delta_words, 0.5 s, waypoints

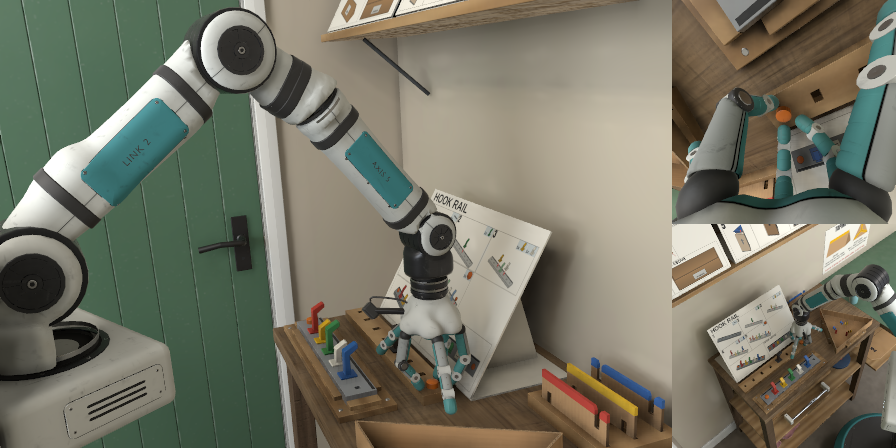R 122 515 961, 0 100 1, 92 0 39, 31, tips 0 -24 147, 113 -37 129, 14 19 147, -14 19 147, -113 -36 129. Base. Camera 548, -2 24 97, 100 7 0

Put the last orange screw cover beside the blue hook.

R left 1 down 2 near 1 close 14t500508500i500500500m496493500r504494500l500500500 B500500500
